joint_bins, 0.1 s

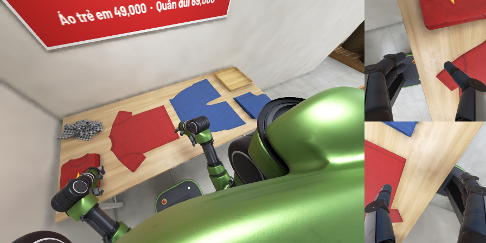R joints 2 -17 137 20 -84 153, 384 -187 955, 1 0 -100, -87 -50 -1, 126, tips 0 -75 146, 12 74 147, -12 74 147. L joints 23 -24 142 19 -82 138, 344 321 957, 4 17 -99, 95 -32 -1, 73, tips 0 45 146, 12 -44 147, -12 -44 147. Torso joints 668. Base. Head -26 57. Camera 92 -23 1660, 49 -24 -84, -43 -90 0

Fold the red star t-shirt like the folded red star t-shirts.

127 128 128 128 128 128 255 128 128 128 128 128 128 128 128 128 129 128 128 128 128 128 148 128 128 128 128 128 128 128 128 128 128 128 128 128 128 128
